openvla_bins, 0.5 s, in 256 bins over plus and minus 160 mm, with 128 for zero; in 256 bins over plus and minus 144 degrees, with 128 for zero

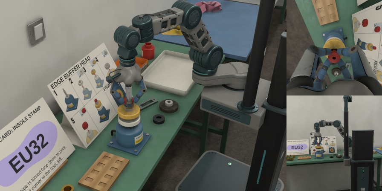R -57 15 1452, 0 83 55, -8 -55 83, 30, tips 0 -25 157, 25 0 157, 0 25 157, -25 0 157. Base. Camera 1030, 0 -83 -55

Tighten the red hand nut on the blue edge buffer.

128 128 128 128 147 141 25 128 128 128 128 128 128 128 128 128 128 128 128 128 128 128
